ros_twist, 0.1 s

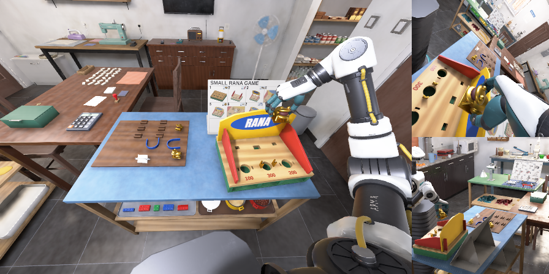R 444 -437 1069, 11 -7 -99, 34 94 -3, 50, tips 15 15 124, 24 79 126, 6 80 125, -10 42 56, -22 41 51. Base. Head -17 41. Camera 116 -31 1375, 66 -22 -72, -30 -95 2

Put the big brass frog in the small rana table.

twist: {linear: {x: 0.005, y: 0.051, z: -0.221}, angular: {x: 0.11, y: 0.03, z: 0.39}}
gripper: {position: 0.035}
thumb: {thumb_x: 0.000, thumb_y: 0.000, thumb_z: 0.000}
index: {index_x: 0.000, index_y: 0.000, index_z: 0.000}
middle: {middle_x: 0.000, middle_y: 0.000, middle_z: 0.000}
ring: {ring_x: 0.000, ring_y: 0.000, ring_z: 0.000}
little: {little_x: 0.000, little_y: 0.000, little_z: 0.000}
cmd_vel: {linear: {x: 0.000, y: 0.000}, angular: {z: 0.00}}
head: {pan: 0.00, tilt: 0.00}
